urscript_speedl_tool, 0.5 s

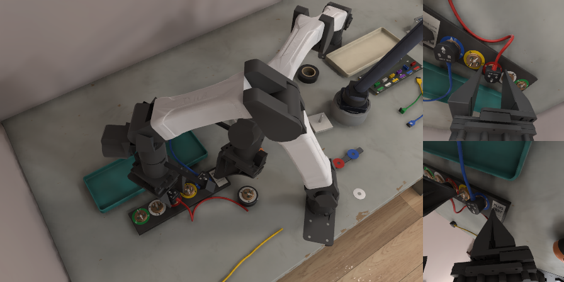R 15 843 484, -30 86 -42, 50 51 70, 0. L -84 833 418, 1 100 -1, -60 -1 -80, 44. Camera 864, 0 82 57, 100 0 0

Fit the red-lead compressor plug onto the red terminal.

speedl(in_tool([0.001, 0.001, -0.008, -0.02, 0.00, 0.00]), a=5) # right
rq_move(255) # right
speedl(in_tool([0.001, 0.000, -0.014, 0.00, 0.01, 0.00]), a=5) # left
rq_move(107) # left
